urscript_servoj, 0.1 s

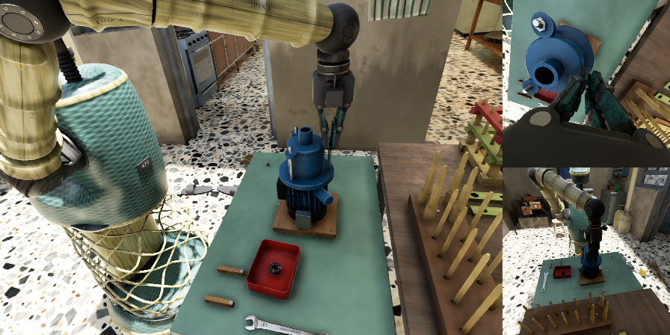R joints 136 5 47 82 -35 -72 120, 772 90 264, -1 1 -100, 95 31 0, 8. Torso joints 449. Camera 891 -493 597, -42 71 -57, 89 43 -13
servoj([2.3801, 0.0946, 0.8216, 1.4247, -0.6085, -1.2534, 2.0916])
rq_move(237)
set_torso([0.449])

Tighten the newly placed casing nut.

servoj([2.4128, 0.0604, 0.7612, 1.4229, -0.5437, -1.2305, 2.3451])
rq_move(255)
